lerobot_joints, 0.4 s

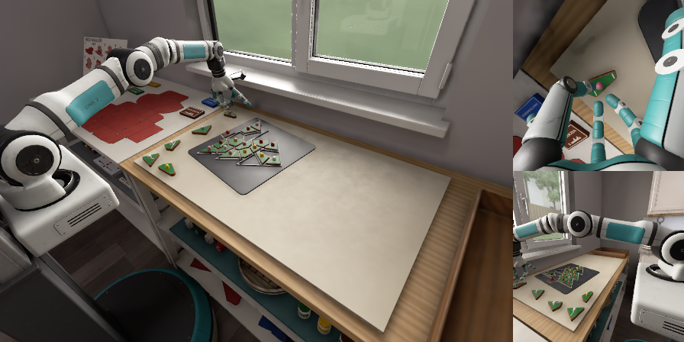R joints -13 72 33 -3 68 -159, 827 163 72, 14 -2 -99, -98 12 -14, 25, tips 0 -21 147, 112 -37 129, 12 16 146, -12 16 146, -109 -35 133. Torso joints 624. Base. Camera 50 -716 613, 56 53 -63, 64 -76 -7
{"j1.pos": -12.8, "j2.pos": 71.6, "j3.pos": 32.7, "j4.pos": -2.8, "j5.pos": 68.0, "j6.pos": -159.4, "grip.pos": 16, "thumb_x.pos": 0.0, "thumb_y.pos": -20.6, "thumb_z.pos": 146.7, "index_x.pos": 112.5, "index_y.pos": -36.7, "index_z.pos": 129.0, "middle_x.pos": 12.2, "middle_y.pos": 16.3, "middle_z.pos": 146.4, "ring_x.pos": -11.9, "ring_y.pos": 15.9, "ring_z.pos": 146.2, "little_x.pos": -109.3, "little_y.pos": -35.1, "little_z.pos": 132.5, "t1.pos": 623.7, "forward.pos": 0.0, "left.pos": 0.0, "turn_left.pos": 0.0}

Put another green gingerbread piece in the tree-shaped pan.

{"j1.pos": -12.7, "j2.pos": 74.0, "j3.pos": 31.7, "j4.pos": -2.8, "j5.pos": 66.6, "j6.pos": -159.4, "grip.pos": 11, "thumb_x.pos": 0.0, "thumb_y.pos": -16.7, "thumb_z.pos": 144.7, "index_x.pos": 111.4, "index_y.pos": -36.2, "index_z.pos": 130.5, "middle_x.pos": 10.7, "middle_y.pos": 14.3, "middle_z.pos": 145.9, "ring_x.pos": -10.3, "ring_y.pos": 14.3, "ring_z.pos": 145.3, "little_x.pos": -111.3, "little_y.pos": -36.1, "little_z.pos": 130.5, "t1.pos": 623.7, "forward.pos": 0.0, "left.pos": -0.1, "turn_left.pos": 0.0}
